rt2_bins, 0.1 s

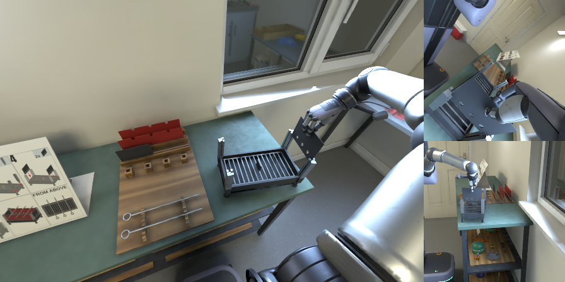R 397 -453 232, 2 10 -100, 15 98 10, 0, tips 13 33 105, 20 43 106, 5 43 106, -8 37 47. Base. Head -18 48. Camera 126 -28 622, 64 -21 -74, -31 -95 0

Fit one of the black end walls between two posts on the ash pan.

0 128 128 120 128 128 128 255 128 128 128 128 128 128 128 128 128 128 128 128 128 128 128 128 128
